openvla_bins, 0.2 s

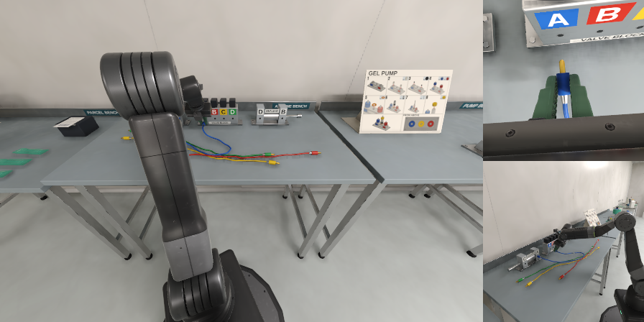R -192 -197 814, 0 34 94, 100 0 0, 14. Base. Camera 416, 0 -77 -63

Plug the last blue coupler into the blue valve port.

128 126 129 118 128 128 0 128 128 128
